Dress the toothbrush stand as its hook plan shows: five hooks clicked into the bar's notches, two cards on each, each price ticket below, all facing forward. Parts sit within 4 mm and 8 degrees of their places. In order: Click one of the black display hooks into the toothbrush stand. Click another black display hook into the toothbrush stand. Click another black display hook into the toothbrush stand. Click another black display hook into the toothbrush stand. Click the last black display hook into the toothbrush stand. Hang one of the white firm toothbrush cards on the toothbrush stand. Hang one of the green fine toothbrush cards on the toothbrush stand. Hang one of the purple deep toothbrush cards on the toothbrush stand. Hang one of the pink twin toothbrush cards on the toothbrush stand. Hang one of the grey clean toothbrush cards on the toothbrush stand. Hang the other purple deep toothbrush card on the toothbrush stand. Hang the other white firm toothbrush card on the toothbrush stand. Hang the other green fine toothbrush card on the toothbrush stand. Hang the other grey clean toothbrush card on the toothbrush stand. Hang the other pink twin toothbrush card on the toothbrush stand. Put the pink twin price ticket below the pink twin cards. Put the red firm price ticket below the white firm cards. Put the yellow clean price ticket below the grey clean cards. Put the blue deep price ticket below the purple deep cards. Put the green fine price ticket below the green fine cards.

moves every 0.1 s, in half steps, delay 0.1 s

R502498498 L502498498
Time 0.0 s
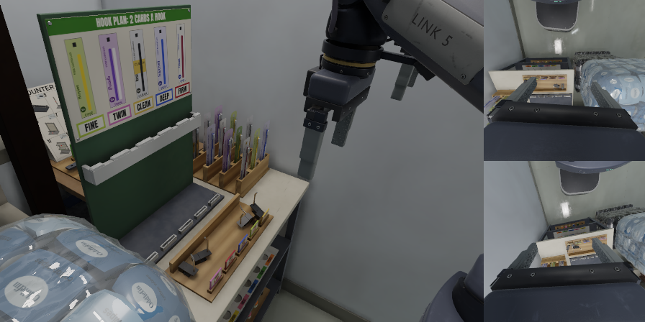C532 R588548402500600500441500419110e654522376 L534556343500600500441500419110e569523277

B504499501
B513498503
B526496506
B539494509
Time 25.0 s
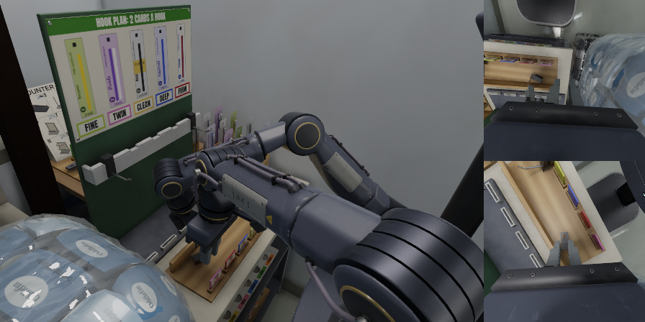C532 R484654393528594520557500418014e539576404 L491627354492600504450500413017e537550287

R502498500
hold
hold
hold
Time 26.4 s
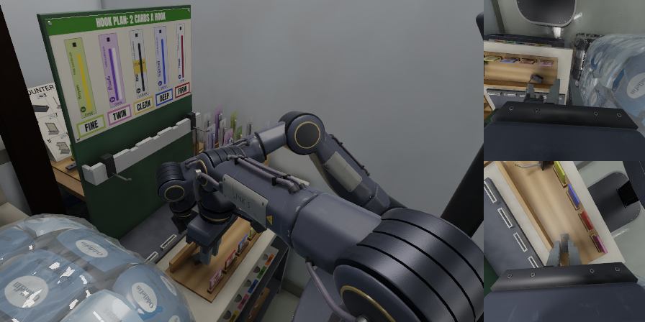C532 R485658394528594520557500418014e539576404 L492628354492600504450500413017e537550287

R519546514500498500500
R513534509
R508518505 L502498500
R504506502500500500486
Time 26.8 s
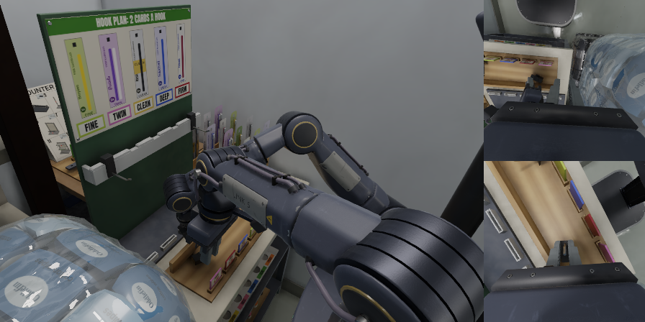C532 R488667397528594520558500418014e539577406 L492628354492600504450500413017e537550287

hold
hold
hold
R502496500
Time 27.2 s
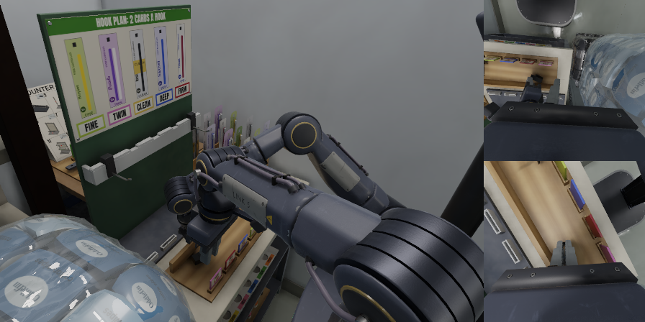C532 R488668397528594520558500418004e538578406 L492627354492600504450500413017e537550287

R502480500
R502460500
R502434500
R500414502504502504500
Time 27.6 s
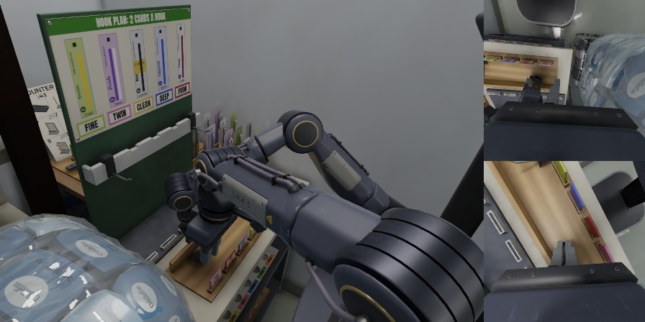C532 R488664397528594520558500418004e540576407 L492627354492600504450500413017e537550287

R497406514509510515500
R491406531515518528500
R487416549522524542500
R482428557523530554500
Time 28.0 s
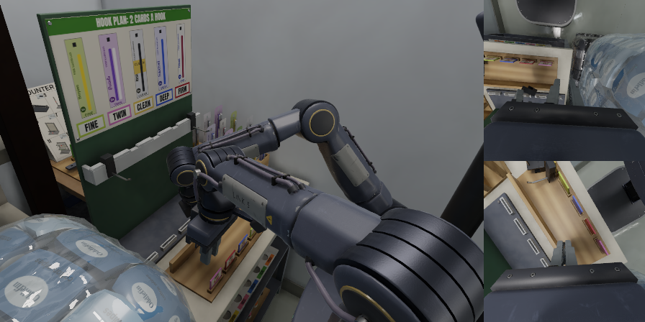C532 R487646400520595524552511415004e548568406 L492627354492600504450500413017e537550287

R480434560520534560500
R480434562518534564500
R480436562513532568500
R480432562509530569500
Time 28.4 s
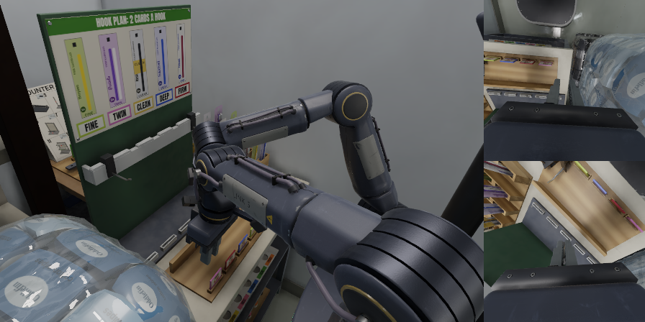C532 R482632412487592537520539410004e564557407 L492627354492600504450500413017e537550287

R480432560503528569500
R480432558499526570500
R482430561495524572500
R482430561493520572500
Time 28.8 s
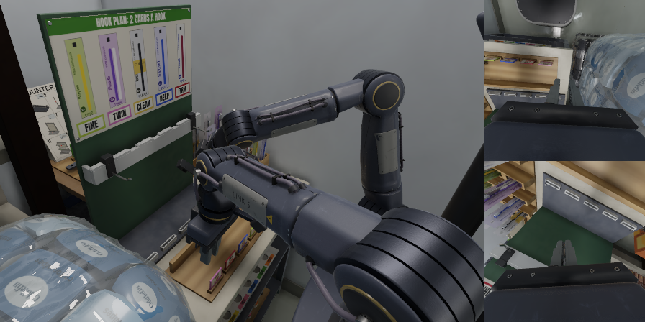C532 R478618425453576546480541411004e579550409 L492627354492600504450500413017e537550287

R482428559489518573500
R482430557485514571500
R472444556484508561500
R461464552487504547500
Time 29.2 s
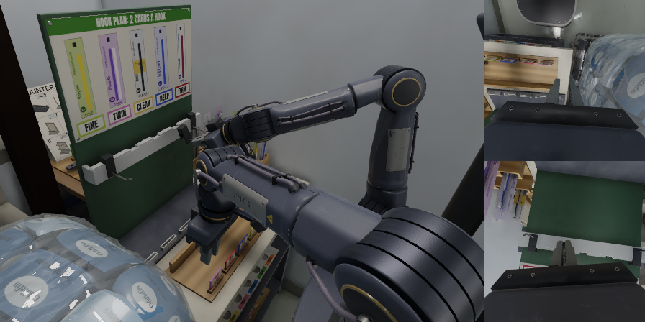C532 R473604437427548548453516413004e590548410 L492627354492600504450500413017e537550287

R460490540493502527500
R467502525497500512500
R483502510
hold
